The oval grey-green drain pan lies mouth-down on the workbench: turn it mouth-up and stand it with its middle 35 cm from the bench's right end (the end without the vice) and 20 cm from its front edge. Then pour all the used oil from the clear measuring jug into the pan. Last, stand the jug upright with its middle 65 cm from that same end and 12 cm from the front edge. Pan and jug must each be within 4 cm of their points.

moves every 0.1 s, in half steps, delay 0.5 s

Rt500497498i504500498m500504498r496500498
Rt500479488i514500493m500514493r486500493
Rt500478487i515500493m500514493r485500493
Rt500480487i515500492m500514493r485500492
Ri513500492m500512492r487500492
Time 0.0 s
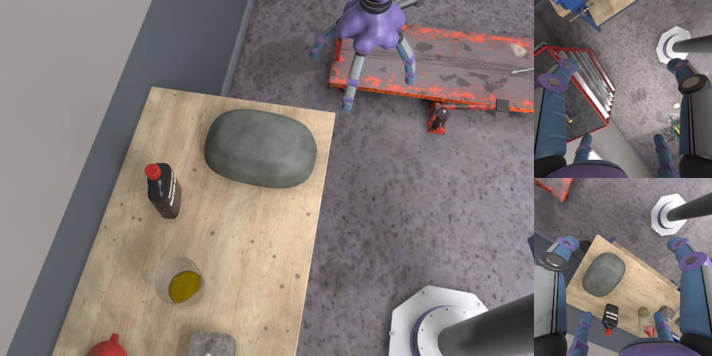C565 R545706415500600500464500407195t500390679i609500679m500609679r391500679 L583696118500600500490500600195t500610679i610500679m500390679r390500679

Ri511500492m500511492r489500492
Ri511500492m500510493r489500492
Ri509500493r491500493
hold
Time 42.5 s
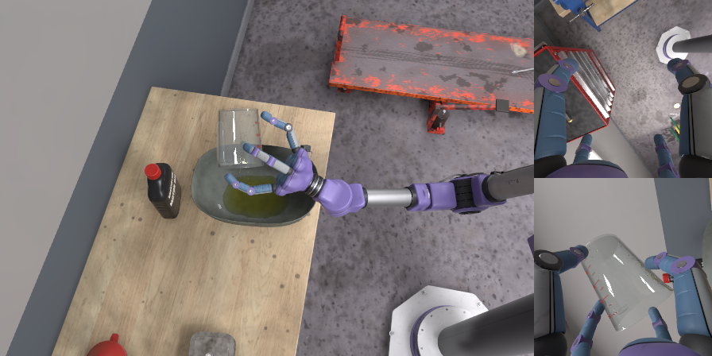C565 R478755391416462538448539424162t500409679i565500680m501590679r438500680 L583696118500600500490500600195t500610679i610500679m500390679r390500679

hold
hold
hold
hold
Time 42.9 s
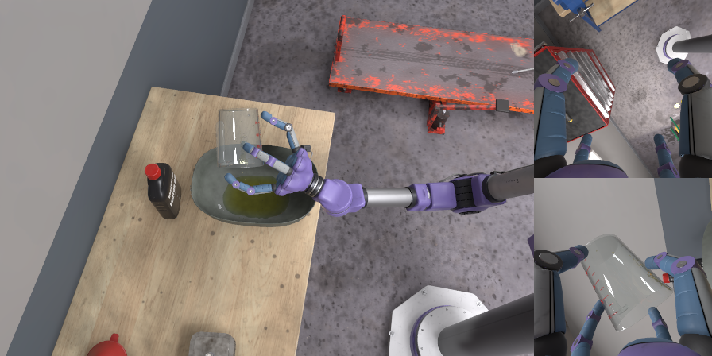C565 R478755391416462538448539424162t500409679i565500680m501590679r438500680 L583696118500600500490500600195t500610679i610500679m500390679r390500679

hold
hold
hold
hold
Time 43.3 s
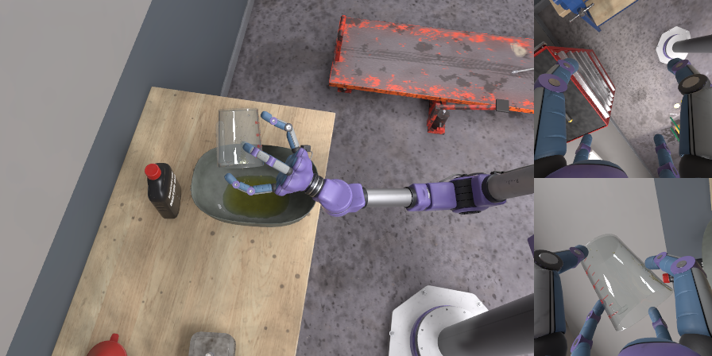C565 R478755391416462538448539424162t500409679i565500680m501590679r438500680 L583696118500600500490500600195t500610679i610500679m500390679r390500679

hold
hold
hold
hold
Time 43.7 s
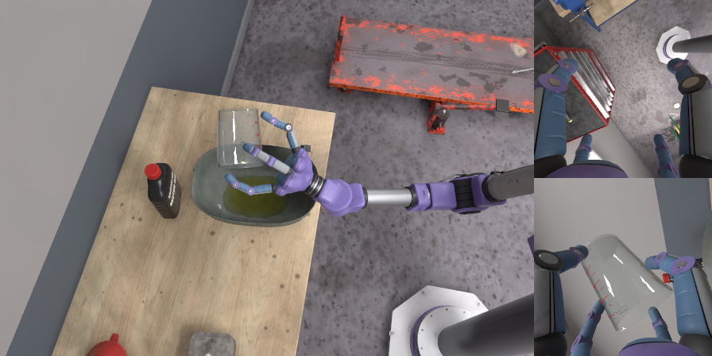C565 R478755391416462538448539424162t500409679i565500680m501590679r438500680 L583696118500600500490500600195t500610679i610500679m500390679r390500679

hold
hold
hold
hold
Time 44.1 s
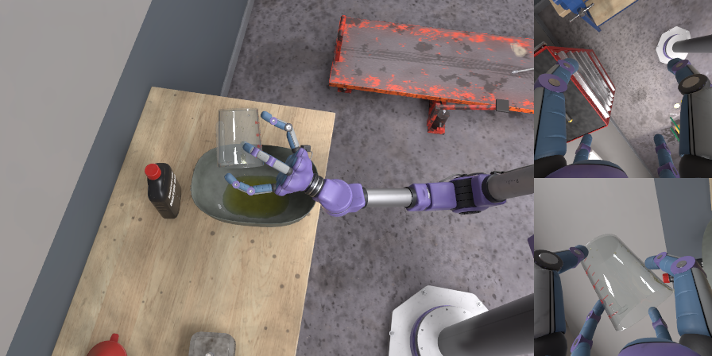C565 R478755391416462538448539424162t500409679i565500680m501590679r438500680 L583696118500600500490500600195t500610679i610500679m500390679r390500679

hold
hold
hold
hold
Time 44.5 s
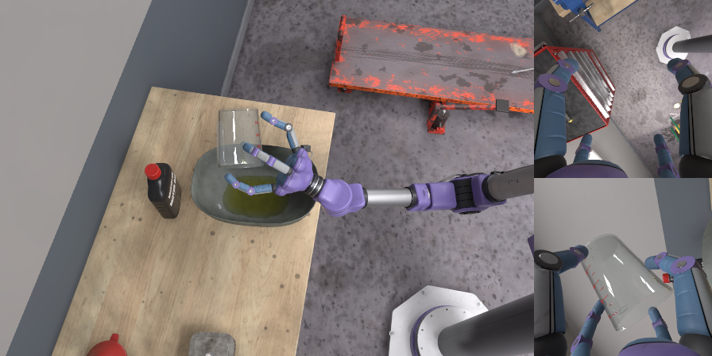C565 R478755391416462538448539424162t500409679i565500680m501590679r438500680 L583696118500600500490500600195t500610679i610500679m500390679r390500679

hold
hold
hold
hold
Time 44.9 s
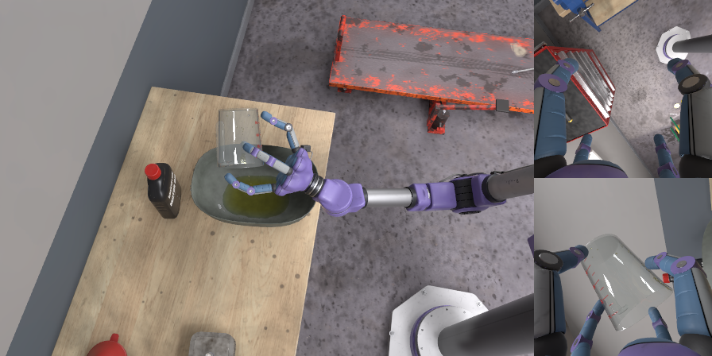C565 R478755391416462538448539424162t500409679i565500680m501590679r438500680 L583696118500600500490500600195t500610679i610500679m500390679r390500679

hold
hold
hold
hold
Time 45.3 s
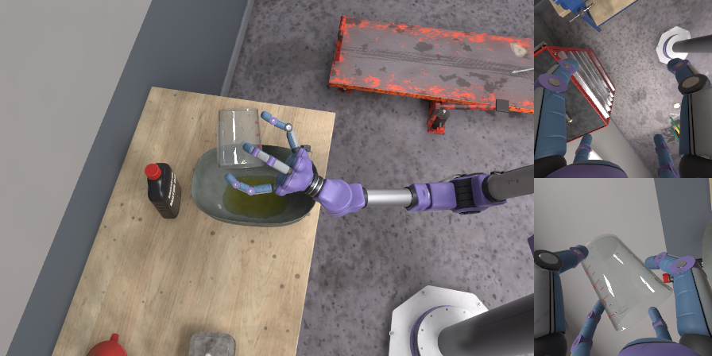C565 R478755391416462538448539424162t500409679i565500680m501590679r438500680 L583696118500600500490500600195t500610679i610500679m500390679r390500679

hold
hold
hold
hold
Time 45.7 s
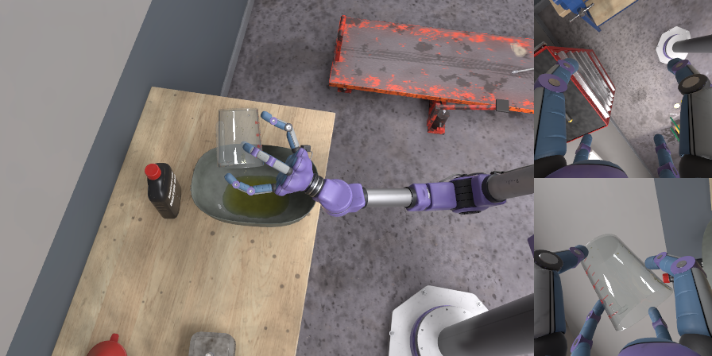C565 R478755391416462538448539424162t500409679i565500680m501590679r438500680 L583696118500600500490500600195t500610679i610500679m500390679r390500679

hold
hold
hold
hold
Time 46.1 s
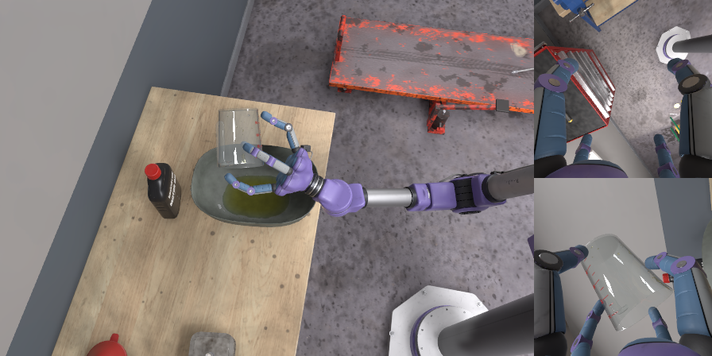C565 R478755391416462538448539424162t500409679i565500680m501590679r438500680 L583696118500600500490500600195t500610679i610500679m500390679r390500679

hold
hold
hold
hold
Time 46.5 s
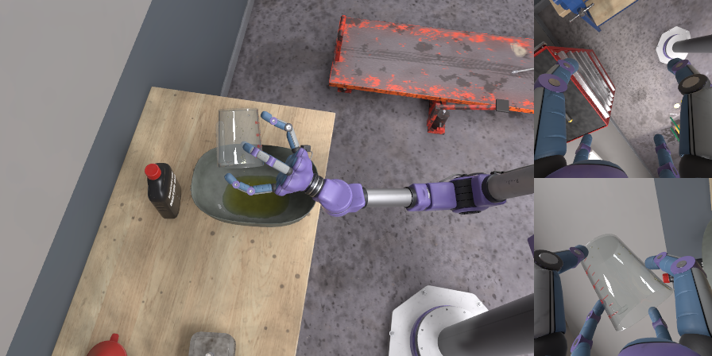C565 R478755391416462538448539424162t500409679i565500680m501590679r438500680 L583696118500600500490500600195t500610679i610500679m500390679r390500679

hold
hold
hold
hold
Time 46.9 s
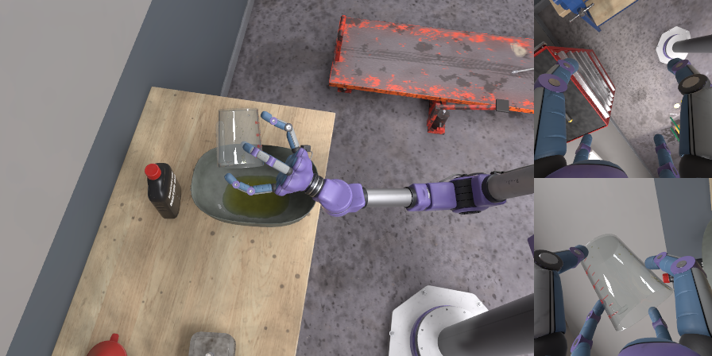C565 R478755391416462538448539424162t500409679i565500680m501590679r438500680 L583696118500600500490500600195t500610679i610500679m500390679r390500679

hold
hold
hold
hold
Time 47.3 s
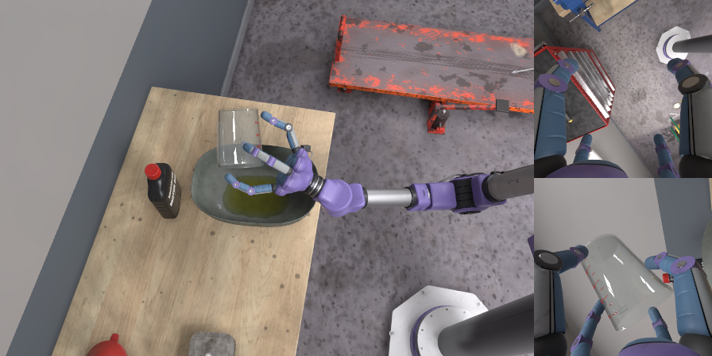C565 R478755391416462538448539424162t500409679i565500680m501590679r438500680 L583696118500600500490500600195t500610679i610500679m500390679r390500679

hold
hold
hold
hold
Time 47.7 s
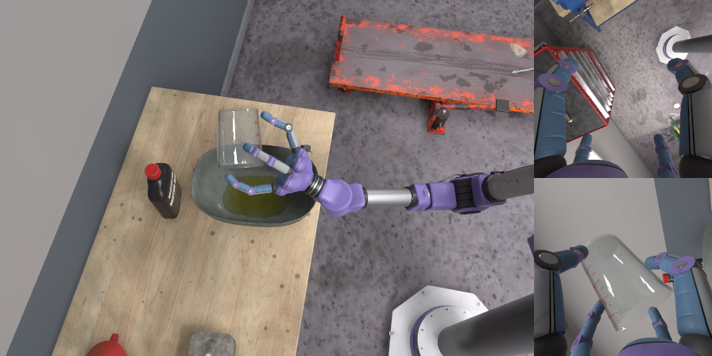C565 R478755391416462538448539424162t500409679i565500680m501590679r438500680 L583696118500600500490500600195t500610679i610500679m500390679r390500679

hold
hold
hold
hold
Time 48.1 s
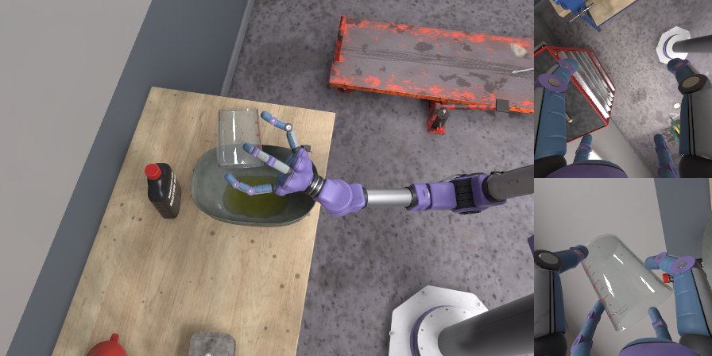C565 R478755391416462538448539424162t500409679i565500680m501590679r438500680 L583696118500600500490500600195t500610679i610500679m500390679r390500679

hold
hold
hold
hold
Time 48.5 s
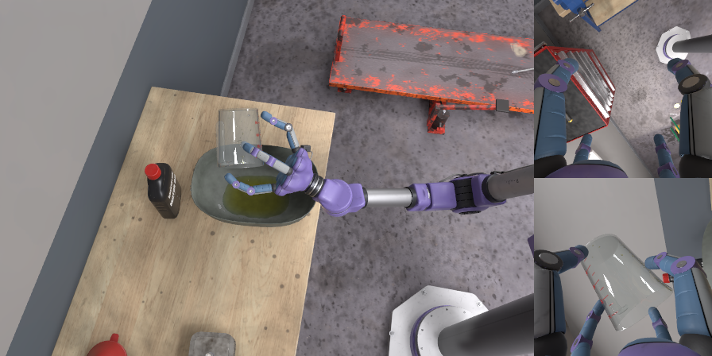C565 R478755391416462538448539424162t500409679i565500680m501590679r438500680 L583696118500600500490500600195t500610679i610500679m500390679r390500679

hold
hold
hold
hold
